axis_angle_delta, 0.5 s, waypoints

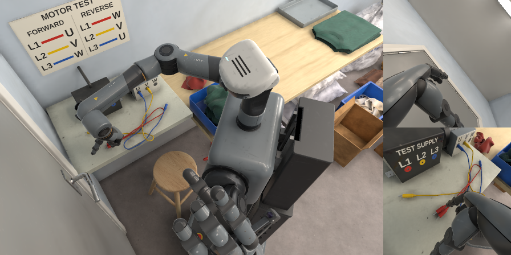R 571 37 58, 34 34 -88, -27 -86 -43, 71, tips 17 -13 122, 29 105 124, 6 44 75, -13 40 67. L 92 334 683, 72 -38 58, 36 -52 -78, 96, tips 17 13 122, 29 -106 123, 6 -107 125, -18 -107 121. Base. Camera 61 448 986, 18 -53 -83, -95 -31 -1

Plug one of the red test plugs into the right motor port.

right position: 0.3 0.3 -1.0; gripper: 7.1; thumb: 0.0 0.1 0.0; index: 0.0 0.0 0.0; middle: 0.0 0.0 0.0; ring: 0.0 0.0 0.0
left position: 0.0 0.0 0.0; rotation: 0.83 0.56 0.04 0.1; thumb: 0.0 0.0 0.0; index: 0.0 0.0 0.0; middle: 0.0 0.0 0.0
base: 0.0 0.0 0.0
